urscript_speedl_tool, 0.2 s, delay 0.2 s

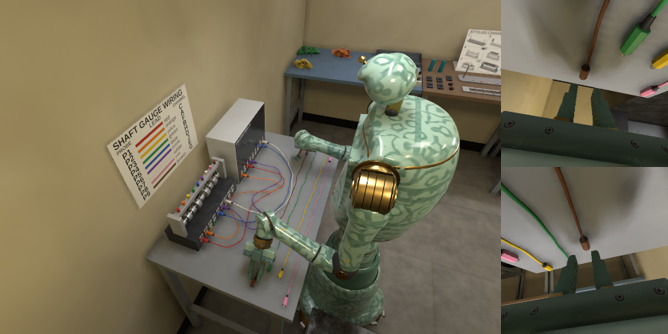R 264 968 1157, 25 77 59, -92 -1 40, 23. L -34 966 448, -25 76 -59, 92 -1 -39, 23. Base. Camera 1014, -3 68 73, 100 5 0

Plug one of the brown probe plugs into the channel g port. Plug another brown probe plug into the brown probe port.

speedl(in_tool([0.004, 0.004, 0.022, 0.00, 0.00, 0.00]), a=5) # right
rq_move(202) # right
speedl(in_tool([0.019, -0.004, 0.010, 0.00, 0.00, 0.00]), a=5) # left
rq_move(204) # left
set_base([0.000, 0.000, 0.00])
